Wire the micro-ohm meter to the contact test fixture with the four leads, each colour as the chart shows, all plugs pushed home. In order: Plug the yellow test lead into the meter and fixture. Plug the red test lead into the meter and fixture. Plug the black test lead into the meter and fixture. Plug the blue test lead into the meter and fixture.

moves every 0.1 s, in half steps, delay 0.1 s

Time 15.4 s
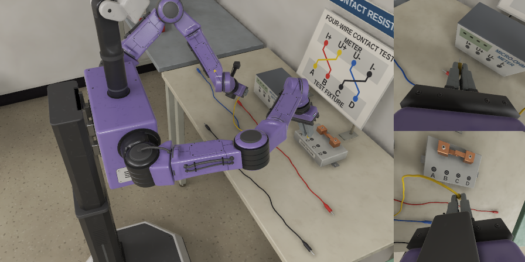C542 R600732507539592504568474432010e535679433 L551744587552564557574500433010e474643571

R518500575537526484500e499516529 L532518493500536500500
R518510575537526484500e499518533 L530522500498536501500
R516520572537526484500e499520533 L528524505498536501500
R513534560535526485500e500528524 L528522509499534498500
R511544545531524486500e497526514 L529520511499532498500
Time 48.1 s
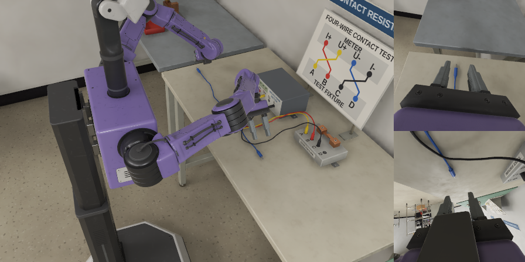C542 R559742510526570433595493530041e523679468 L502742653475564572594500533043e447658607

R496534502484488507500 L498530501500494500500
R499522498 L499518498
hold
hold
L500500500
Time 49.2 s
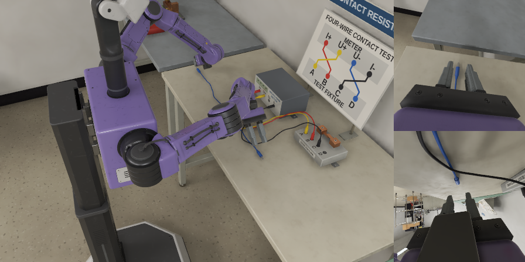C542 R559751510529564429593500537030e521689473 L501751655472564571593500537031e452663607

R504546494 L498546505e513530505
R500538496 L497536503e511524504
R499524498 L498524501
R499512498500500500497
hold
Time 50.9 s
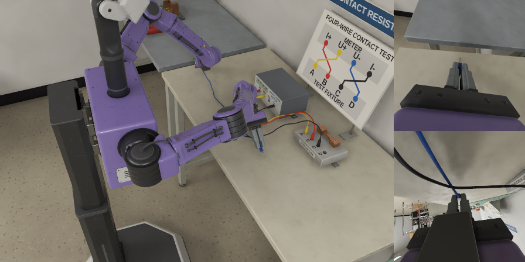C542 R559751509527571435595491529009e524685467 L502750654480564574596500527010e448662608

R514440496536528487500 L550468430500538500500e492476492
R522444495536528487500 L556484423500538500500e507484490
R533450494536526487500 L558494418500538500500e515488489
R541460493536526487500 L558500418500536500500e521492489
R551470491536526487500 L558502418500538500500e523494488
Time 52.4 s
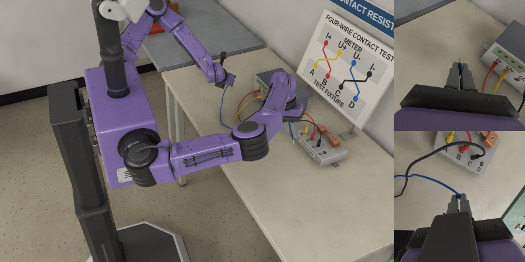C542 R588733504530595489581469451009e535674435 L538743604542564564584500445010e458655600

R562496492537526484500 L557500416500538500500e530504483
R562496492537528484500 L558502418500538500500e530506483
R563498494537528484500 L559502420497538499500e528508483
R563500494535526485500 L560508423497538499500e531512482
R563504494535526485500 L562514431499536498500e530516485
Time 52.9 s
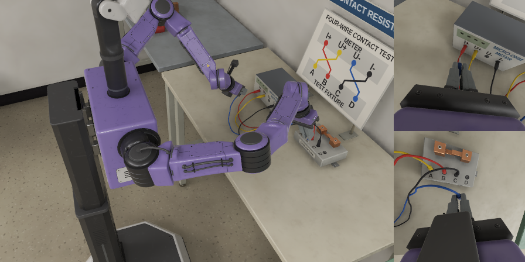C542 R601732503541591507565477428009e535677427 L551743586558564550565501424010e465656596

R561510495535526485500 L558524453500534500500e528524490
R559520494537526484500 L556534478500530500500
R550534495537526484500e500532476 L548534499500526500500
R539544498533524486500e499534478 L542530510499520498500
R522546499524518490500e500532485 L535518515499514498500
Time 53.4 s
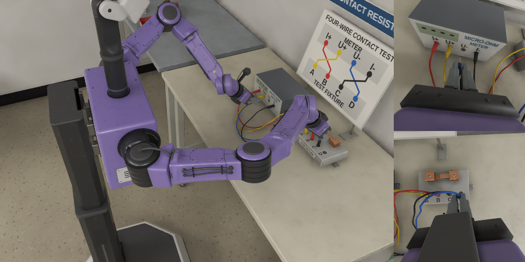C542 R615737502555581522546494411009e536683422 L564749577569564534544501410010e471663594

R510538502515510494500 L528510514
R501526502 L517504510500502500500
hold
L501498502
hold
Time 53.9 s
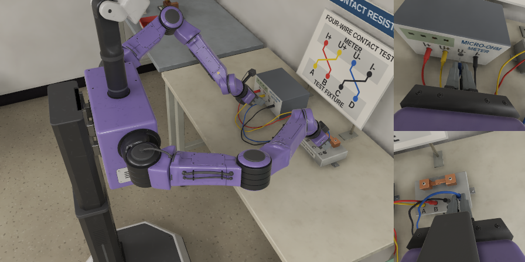C542 R618743502559576526540500408009e536686421 L569751579570564530540500408010e472664594

hold
hold
hold
R500504500 L505500502
R499510498 L509500505
R499514498501502502500 L513500505
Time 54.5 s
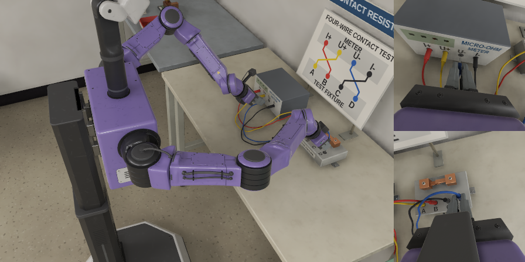C542 R617744502559577526540500408009e536687421 L570751579570564531540500408010e473664593

R502516499 L514500507
R500514500 L513498505
R500514500 L511500506
L509500505
hold
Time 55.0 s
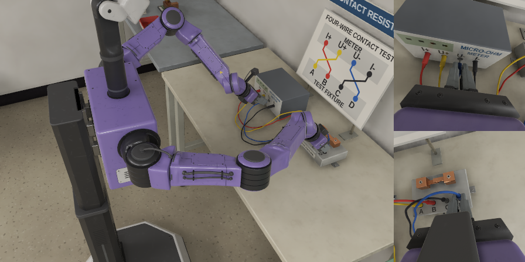C542 R617746502559577526539501408009e536687422 L572751580570564530540500408010e474664593

hold
hold
R500516500 L513500505
R500526500499500503500 L522500510501500497500
R503536501498500505500 L530502513502500495500
R503538503496500506500 L530502513
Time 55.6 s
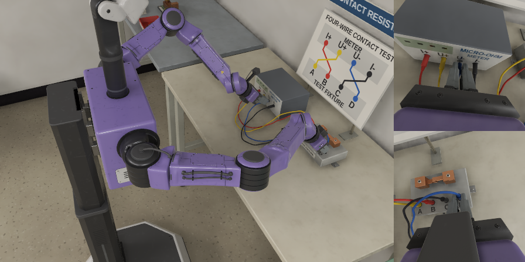C542 R617748502559576526539501408009e536688422 L574751581571564530540500408010e475665592

R503534503 L527502512502500495500
hold
R504516500 L513502505
R503508501500498504500 L508500503502498499500
R503502501501498502500 L503500501500498500500
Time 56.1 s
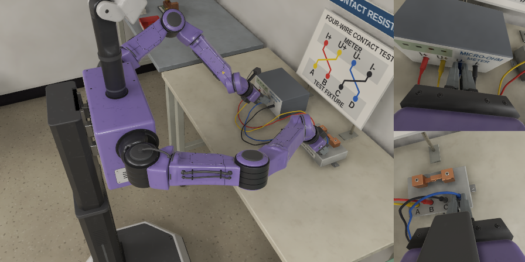C542 R617749502559577525539500408009e536689423 L575751581571563530540500408010e476666591

R502498499e499504492 L497500499e499498503
L497500499500500500500e496500506
hold
hold
hold
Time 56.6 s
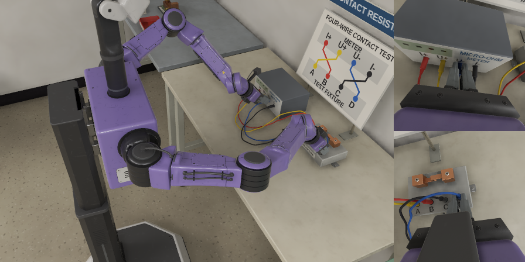C542 R617749502558577526540500408009e536689422 L575751581571564531540500408010e475665592

R502498499501500497519 L500500500500500500518
R497496499 L497498499
R482478493 L479480492
R463452486 L458458484
R446422476 L435432472
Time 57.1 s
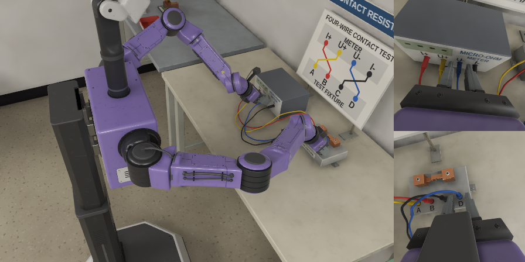C542 R616747501559577526540500408028e536689421 L573750581571564531540500408028e474665592

R430406470500500500521e484452433 L424416466500500500522e439438520
R426396467e479452433 L419404465e429436518
R427394469499500503526e477454438 L422400466499500503526e425436513
R433398472e477456447 L430402470e426440506
R439406474498500501519e476460456 L438410473501500502518e432448504
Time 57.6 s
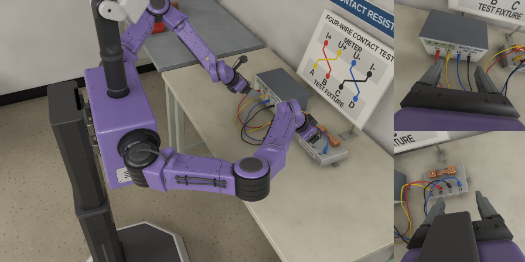C542 R602727495559577526540501408075e533679407 L557731574571564530540500408076e461652596

R447420478 L448422477
R457434482 L457434482
R473458488 L474458490
L487480495
R497494499
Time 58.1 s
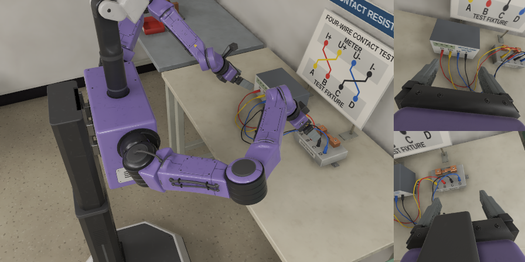C542 R592712490559577526540500408094e528672399 L547716569571564531540500408094e448643596

hold
hold
hold
hold
hold
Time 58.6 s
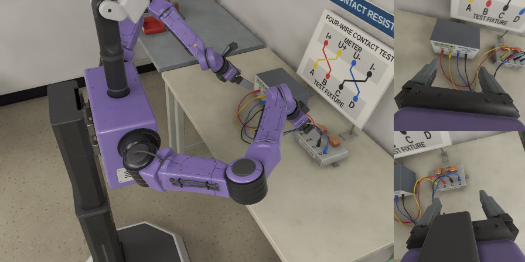C542 R592712490559577526540500408094e528671399 L547716569570564531540500408094e448642596

hold
hold
hold
hold
hold
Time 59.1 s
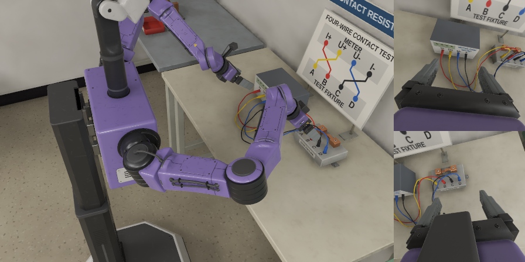C542 R592712490559577526540500408094e528671399 L547716569570564531540500408094e448642596

hold
hold
hold
hold
hold
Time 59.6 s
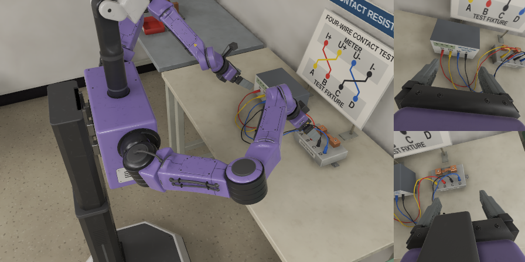C542 R592712490559577526540500408094e528671399 L547716569570564531540500408094e448642596

done
